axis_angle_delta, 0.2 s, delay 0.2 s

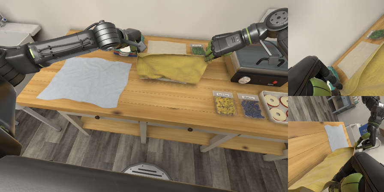R 588 -198 1034, 38 23 -90, -37 93 9, 0, tips 14 40 126, 17 50 125, 7 45 63, -10 43 56, -22 42 51. L 596 109 1037, 28 -9 -96, -92 26 -29, 0, tips 13 -38 125, 18 -50 125, 7 -45 64, -10 -43 56, -22 -42 51. Base. Head 8 56. Camera 107 10 1427, 54 8 -83, 14 -99 0

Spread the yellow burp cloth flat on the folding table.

right position: -4.4 0.3 -3.3; rotation: -0.39 0.92 0.08 5.8; gripper: 0.0; thumb: 0.3 2.3 -0.8; index: 0.4 -1.9 -0.8; middle: 0.0 0.0 0.1; ring: 0.0 0.0 0.0; little: 0.0 0.0 0.0
left position: -4.2 0.4 -3.4; rotation: 0.28 0.94 0.21 4.3; thumb: 0.3 -1.3 -0.4; index: 0.1 1.1 -0.4; middle: 0.0 0.0 -0.1; ring: 0.0 0.0 0.0; little: 0.1 0.1 0.0
base: 0.0 0.0 0.0
head: -0.1 0.0
